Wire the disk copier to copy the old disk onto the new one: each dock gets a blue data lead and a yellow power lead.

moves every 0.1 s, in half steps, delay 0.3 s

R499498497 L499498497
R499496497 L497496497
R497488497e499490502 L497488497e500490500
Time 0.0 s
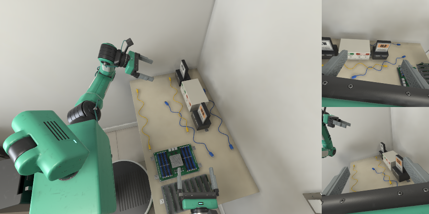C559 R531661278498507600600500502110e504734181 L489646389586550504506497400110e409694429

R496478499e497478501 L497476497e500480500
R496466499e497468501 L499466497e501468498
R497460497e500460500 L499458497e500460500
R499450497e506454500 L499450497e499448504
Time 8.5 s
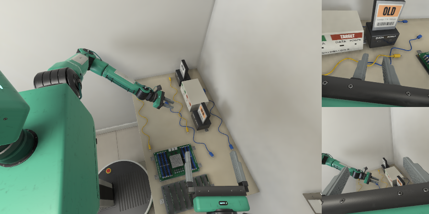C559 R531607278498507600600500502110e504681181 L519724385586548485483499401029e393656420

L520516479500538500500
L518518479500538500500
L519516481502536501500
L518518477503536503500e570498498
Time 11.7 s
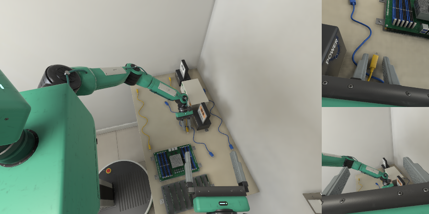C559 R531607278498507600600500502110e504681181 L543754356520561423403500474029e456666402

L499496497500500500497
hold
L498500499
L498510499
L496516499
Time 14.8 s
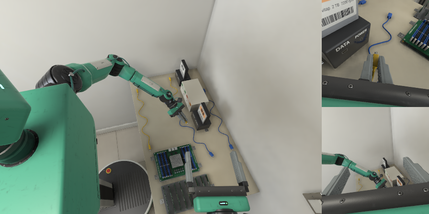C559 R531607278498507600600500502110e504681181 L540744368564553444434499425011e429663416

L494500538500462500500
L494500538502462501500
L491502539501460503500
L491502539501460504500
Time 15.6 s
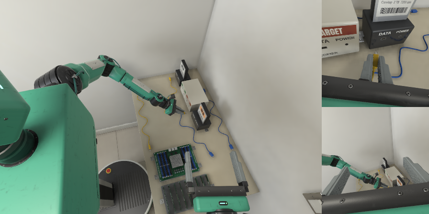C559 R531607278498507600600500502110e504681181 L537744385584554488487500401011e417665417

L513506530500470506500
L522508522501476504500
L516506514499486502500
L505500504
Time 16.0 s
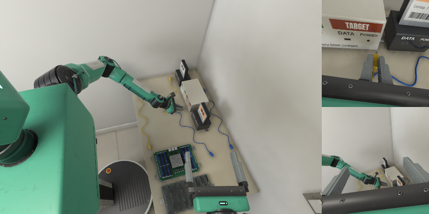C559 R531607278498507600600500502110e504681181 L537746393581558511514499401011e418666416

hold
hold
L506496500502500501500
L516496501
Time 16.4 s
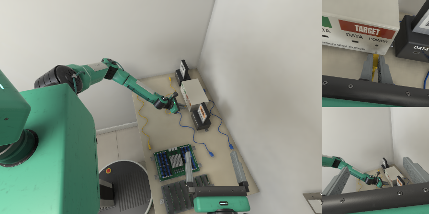C559 R531607278498507600600500502110e504681181 L540747397578559520525500403011e421668414

L516496501
L512496502
L510498501
L510498501
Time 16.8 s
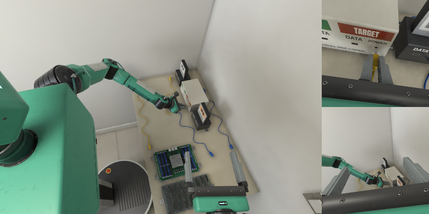C559 R531607278498507600600500502110e504681181 L542747397578559520525500403011e423668413

L518496504
L523496506
L529496508
L533498509
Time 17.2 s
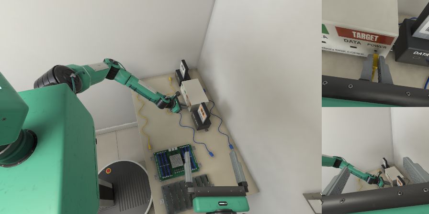C559 R530607277498507600600500502110e504681181 L543747397578560520525500403011e425668413

L535498510
L533498509
L525498508
L517498506
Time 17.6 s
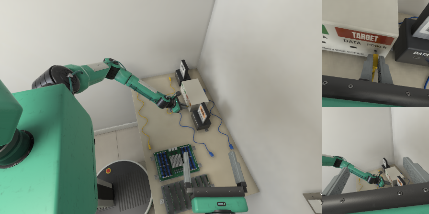C559 R530607277498507600600499502110e504681181 L543747397577561520525500403011e426667413

hold
L518496504
hold
hold
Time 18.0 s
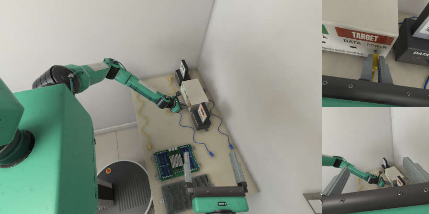C559 R531607277498507600600500502110e504681181 L543747397577561520525500403011e426667413

L508496503
L498496499
L491496497
L485496495
hold
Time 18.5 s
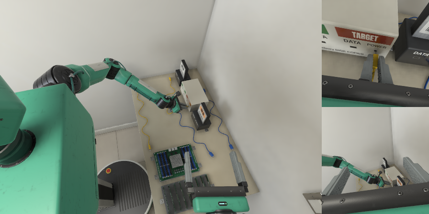C559 R531607278498507600600500502110e504681181 L543747397577561520525500403011e425667413

L492498497
hold
hold
hold
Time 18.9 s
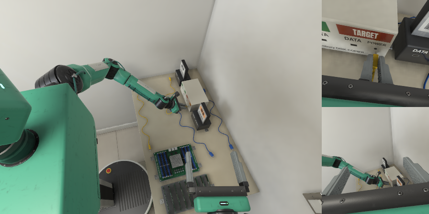C559 R531607278498507600600500502110e504681181 L542747397578559520525500403011e423667414

hold
L500494500
L502490501500502500500
hold
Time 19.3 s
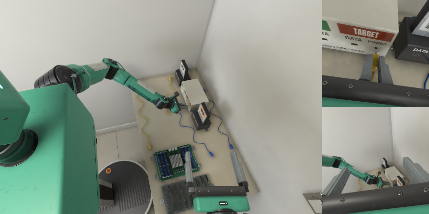C559 R531607278498507600600500502110e504681181 L542747397578559520525500403011e423668414

hold
L502498501
L506498502
L510498501
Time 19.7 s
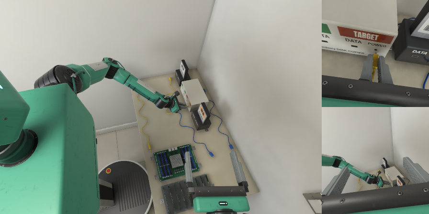C559 R531607278498507600600500502110e504681181 L542746397578560520524500403011e423667414

L510498501
L515496501
L518498502
L520498503
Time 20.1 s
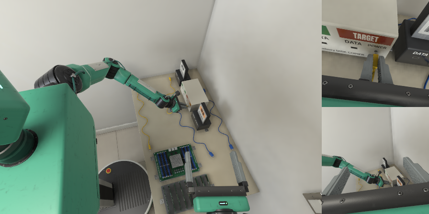C559 R531607278498507600600500502110e504681181 L543746398578560520524500403011e424667414

R501500498 L522498503
L522498503
hold
L504498499
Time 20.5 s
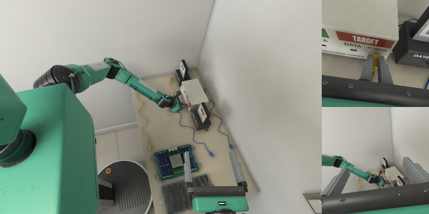C559 R530607278498507600600500502110e504681181 L545746398577560520524500403011e426667414

L497498497
L497496497
hold
hold
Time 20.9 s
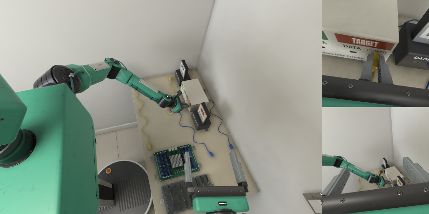C559 R531607278498507600600500502110e504681181 L546746398577560520524501403011e427667413

L499496497501500498516
hold
L497498497
hold
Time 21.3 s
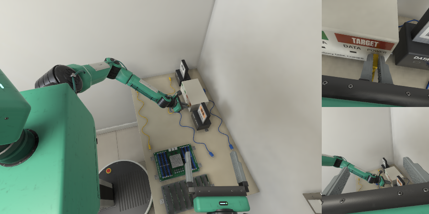C559 R531607278498507600600500502110e504681181 L546746398578560520524500403011e426667414

L488488498500498500500
L470470496500496500500
L456462504499486502500
L455464521499474502500
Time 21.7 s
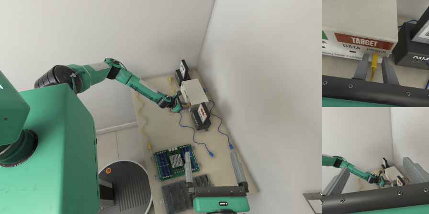C559 R531607277498507600600500502110e504681181 L545746398578559520524501403027e426667413

L461470535499466502500
L467482548497462501500
L475488557499462502500
L476494559499462502500
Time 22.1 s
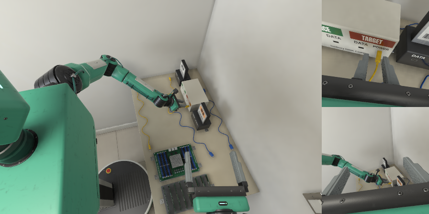C559 R531607278498507600600500502110e504681181 L537738401574560530538500407027e419663417

L478496560499462502500
L479500563500460500500
L482500561500462500500
L482502559500462500500
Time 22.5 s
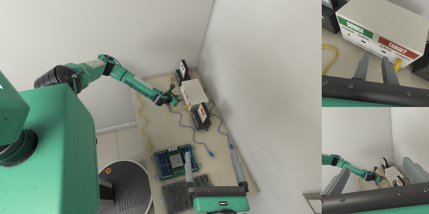C559 R531607278498507600600500502110e504681181 L532736411564561547559500419027e418664417

L482500559501462498500
L482502559503462499500
L482504559503462499500
L481504557503462499500
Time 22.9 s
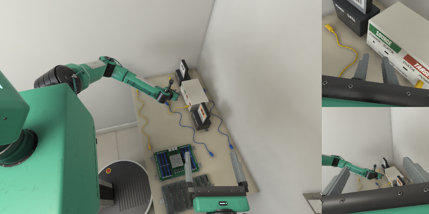C559 R531607278498507600600500502110e504681181 L528737425548561563579500439027e420666415

L479504556503462499500
L480506554504462499500
L481508557504462499500
L482512555504462499500
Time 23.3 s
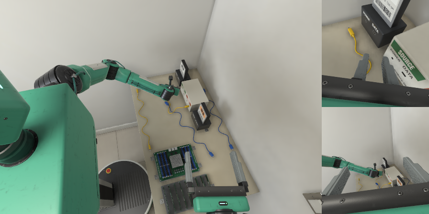C559 R531607278498507600600500502110e504681181 L524738438529560575593500464027e424669412

L480514552506462500500
L481514551506462500500
L483510539504472499500
L492502518503486499500
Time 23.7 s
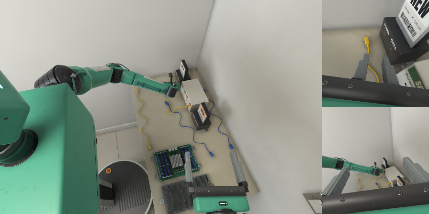C559 R531607278498507600600500502110e504681181 L520741452504557582600500495027e433673407

hold
L497496497
hold
L497504514
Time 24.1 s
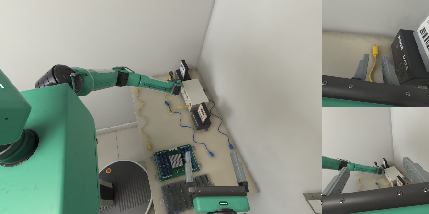C559 R531607278498507600600500502110e504681181 L518743459491555583599500511027e438674404

L497514539500502500500
L497524552500504500500
L496530549
L496534537500502500500
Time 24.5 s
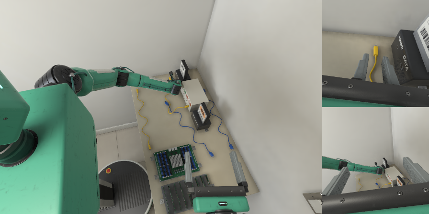C559 R531607277498507600600500502110e504681181 L517743460491554583599500512027e438674404

L497532520500502500500
L497526509
L497522503
L497514501
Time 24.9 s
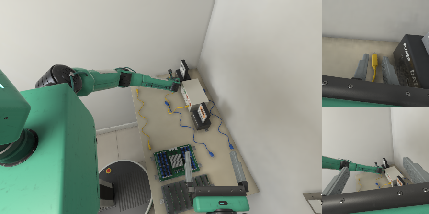C559 R531607278498507600600500502110e504681181 L517750470492554584600500510027e443674402

L498504499
hold
hold
L498502499498500499473
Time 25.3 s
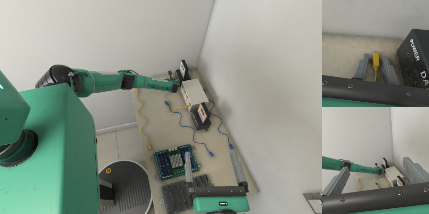C559 R531607277498507600600500502110e504681181 L517755472492554584600500510027e447675399

hold
hold
hold
hold
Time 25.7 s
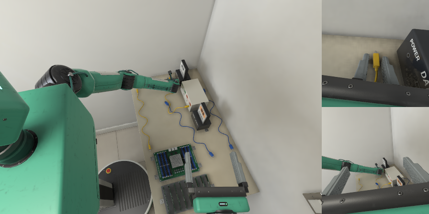C559 R531607277498507600600500502110e504681181 L516755472492554584600500510015e447675399

hold
L503502499501502498500
hold
hold
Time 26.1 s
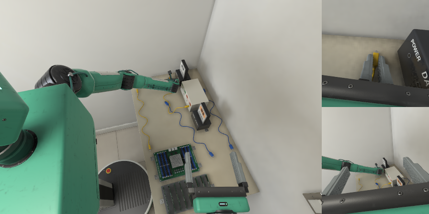C559 R531607277498507600600500502110e504681181 L516755472491554584600500510011e447675399

L494488498496508499500
L491476497496516499500
L490472499496524499500
L495478496494532500500
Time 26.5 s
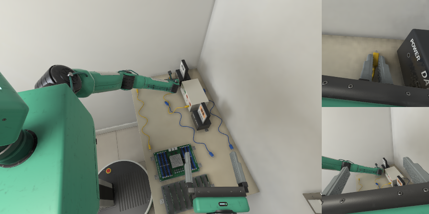C559 R531607277498507600600500502110e504681181 L517755472493554584600500509011e447675399

L499482496492536499500
L500484494494538500500
L499486496495540503500
L499484496495540503500
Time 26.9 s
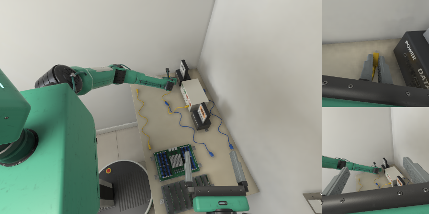C559 R531607278498507600600500502110e504681181 L515750471509558581599500489011e434672407

L497484495496538501500
L497484495498538499500
L497486495498538499500
L497484495500540500500
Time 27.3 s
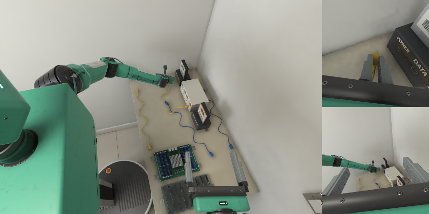C559 R531607278498507600600500502110e504681181 L516748470530562573592500461011e422666415

L495486496502538501500
L495488496503538499500
L494492498501538496500
L496496501504538495500
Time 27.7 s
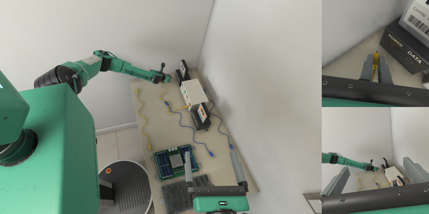C559 R531607278498507600600500502110e504681181 L515745470549562561578500437011e414659420

L499500504504538495500
L506502502504538493500
L511502499504538493500
L513502498504536493500
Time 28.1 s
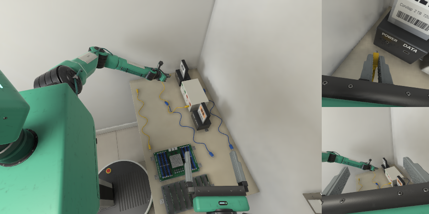C559 R531607278498507600600500502110e504681181 L514745470566560546557500418011e408655422

L519500500503530492500
L523502499502522494500
L515500499501512496500
hold
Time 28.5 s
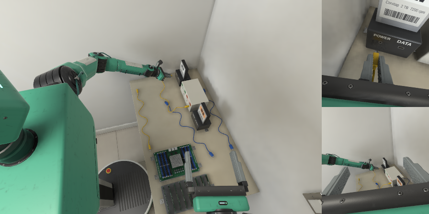C559 R531607278498507600600500502110e504681181 L517746471578556527533500405011e407661419

L499498497
hold
L499496497
hold
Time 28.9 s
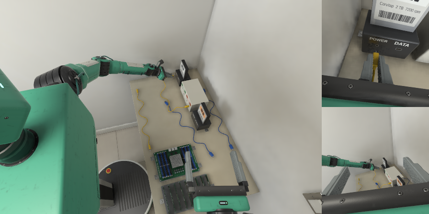C559 R531607278498507600600500502110e504681181 L520747471582554521525500403011e411665416

L506498500
L516500501
L517500499
L513498500
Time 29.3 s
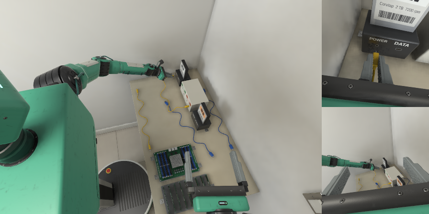C559 R531607278498507600600500502110e504681181 L521747471582554521525500403011e411665416

L510496501
L511496499500502500500
L513496500
L518498502
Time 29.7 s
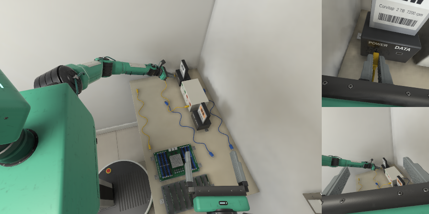C559 R531607278498507600600500502110e504681181 L524747472582554521525500403011e415666415

L520498503
L522498503
L522500503
L515500501
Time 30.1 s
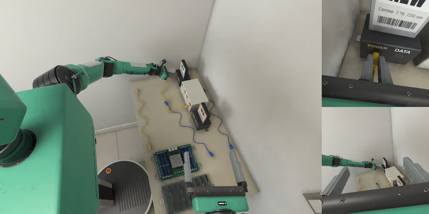C559 R530607278498507600600500502110e504681181 L525747472581554520524500403011e417666415

L504500499
L497498497
hold
L499498496500500500500
